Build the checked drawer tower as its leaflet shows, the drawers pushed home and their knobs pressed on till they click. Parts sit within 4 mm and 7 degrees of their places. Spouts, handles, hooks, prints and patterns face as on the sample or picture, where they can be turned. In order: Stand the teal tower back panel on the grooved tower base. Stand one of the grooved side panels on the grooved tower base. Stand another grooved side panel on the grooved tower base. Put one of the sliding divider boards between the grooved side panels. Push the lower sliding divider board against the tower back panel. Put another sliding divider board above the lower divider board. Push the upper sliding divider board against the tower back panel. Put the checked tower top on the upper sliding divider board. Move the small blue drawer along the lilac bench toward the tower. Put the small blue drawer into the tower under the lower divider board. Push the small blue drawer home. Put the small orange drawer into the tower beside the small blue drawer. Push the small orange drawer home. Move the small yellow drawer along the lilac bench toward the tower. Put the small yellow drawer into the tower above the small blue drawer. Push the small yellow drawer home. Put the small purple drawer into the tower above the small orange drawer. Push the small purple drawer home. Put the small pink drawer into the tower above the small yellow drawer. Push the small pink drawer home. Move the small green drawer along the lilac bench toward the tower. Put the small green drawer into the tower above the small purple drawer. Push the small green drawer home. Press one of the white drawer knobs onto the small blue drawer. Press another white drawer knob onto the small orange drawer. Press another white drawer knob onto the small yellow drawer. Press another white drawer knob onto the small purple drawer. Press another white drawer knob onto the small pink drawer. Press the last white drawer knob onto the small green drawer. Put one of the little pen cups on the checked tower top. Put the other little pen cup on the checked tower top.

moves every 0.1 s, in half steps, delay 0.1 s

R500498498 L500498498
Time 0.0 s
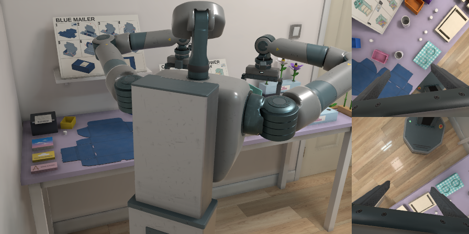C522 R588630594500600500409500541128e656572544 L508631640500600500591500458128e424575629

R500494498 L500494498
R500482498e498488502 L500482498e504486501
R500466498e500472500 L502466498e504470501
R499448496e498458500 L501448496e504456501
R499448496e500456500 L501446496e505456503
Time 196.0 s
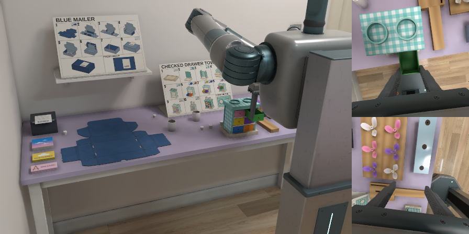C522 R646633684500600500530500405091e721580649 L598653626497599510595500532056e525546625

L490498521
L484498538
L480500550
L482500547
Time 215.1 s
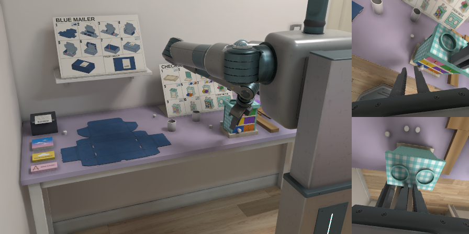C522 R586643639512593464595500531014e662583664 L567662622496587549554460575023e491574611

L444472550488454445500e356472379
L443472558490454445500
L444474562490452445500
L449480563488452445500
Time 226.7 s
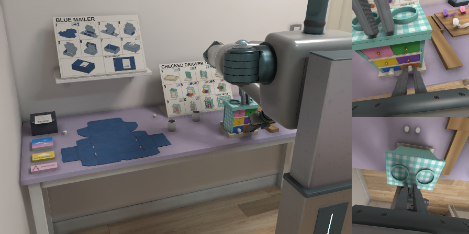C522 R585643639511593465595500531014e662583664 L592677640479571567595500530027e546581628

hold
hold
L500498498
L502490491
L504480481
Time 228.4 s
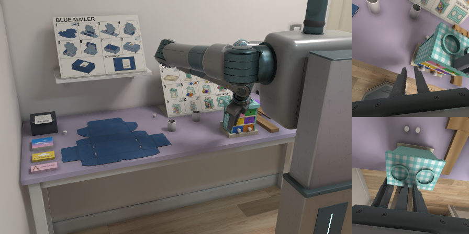C522 R586643639511593465595500531014e663583664 L565665625497590544562467571023e489576609

L400506574483460451500e372474367
L407506576483460451500e405480386
L429506577483458451500e439488420
L454508578482458449500e463504447
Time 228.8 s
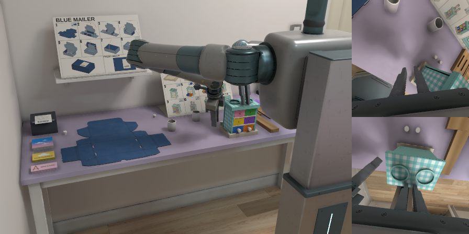C522 R585643639511593465595500531014e663583664 L548666637514593535531462587023e465571586

L487508581482456449500e487514480
L512508581482456449500
L543510581482456449500
L565510580482458449500
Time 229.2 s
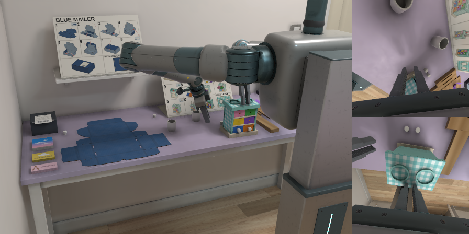C522 R585643639511593465595500531014e663583664 L543668653536588531491470595023e462575581

L582512580482458449500
L590512580482458449500
L584516571484462455500e546566539
L570522558487468462500
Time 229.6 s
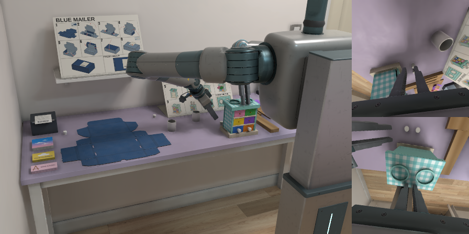C522 R585643639511593465595500531014e662583664 L555670665552579532464486592023e467583586

L547528536492478475500
L525532519
L510524506
hold
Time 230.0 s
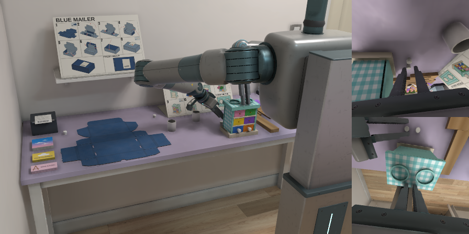C522 R585643639511593465595500531014e662583664 L564674674561571536449500586023e473592590

hold
hold
hold
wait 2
L502498502
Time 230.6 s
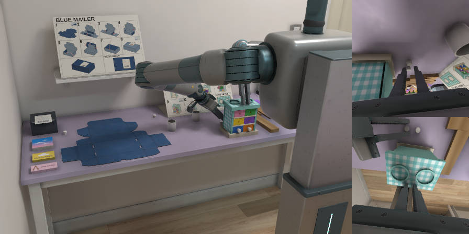C522 R585643639511593465595500531014e662583664 L565676674561571536449500586023e473593590

hold
hold
L502500500
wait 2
L502508500
L502518498498498500500
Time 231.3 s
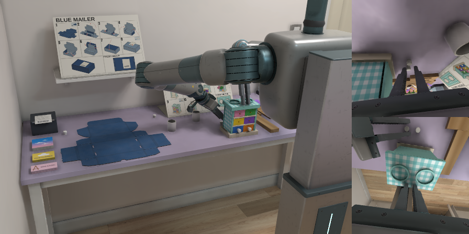C522 R585643639511593465595500531014e662583664 L565676674561571536449500586023e473594591

L502528498
L502530498
L502526500
L502516500
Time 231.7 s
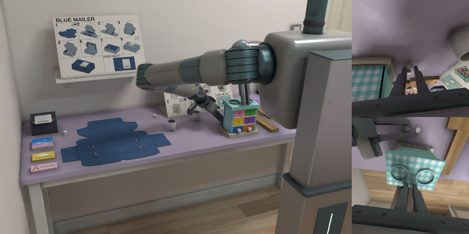C522 R585643639511593465595500531014e662583664 L565680674560571536448500586023e474596591

L500508500
hold
hold
L502500500500500500477
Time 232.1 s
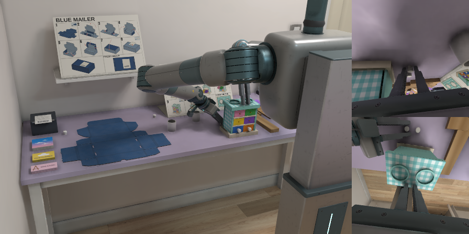C522 R585643639511593465595500531014e662583664 L565682674560571536448500586023e475597590

hold
hold
hold
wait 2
L502486500
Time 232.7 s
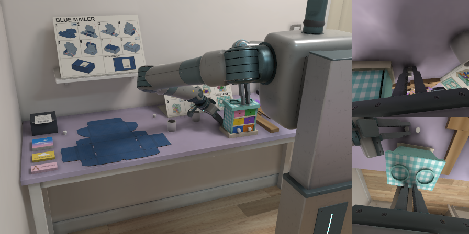C522 R585643639511593465595500531014e662583664 L565682674560571536448500586016e475597590

L500474498
L492460494503506505500
L481458482505512513500
L463460465510524526500
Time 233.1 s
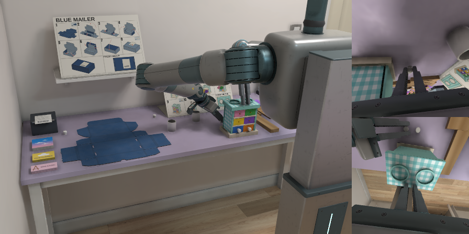C522 R585643639511593465595500531014e662583664 L564677672559572536451497587016e473593590

L446466451515534540500e472426492
L437468440517540547500
L434468437518542551500
L439470432518544551500
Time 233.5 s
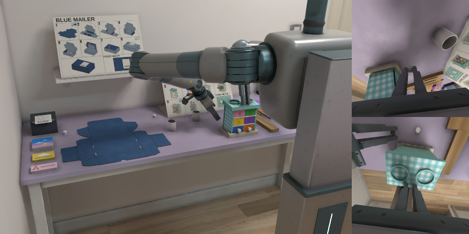C522 R585643639511593465595500531014e662583664 L553671663547582532473478594016e467580587

L447472428518544551500
L459474419518544553500
L471474410518542553500e490452490
L491476397516542554500e496460501
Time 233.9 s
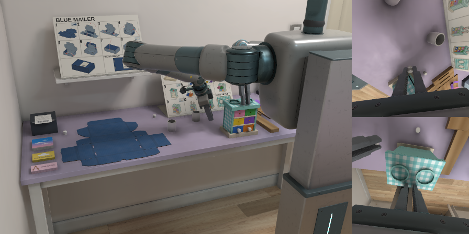C522 R585643639511593465595500531014e663583664 L545666649528590533508464593016e463570584

L506478390516542552500e510470516
L523482392516544552500
L533486402518544551500
L547490420518542551500
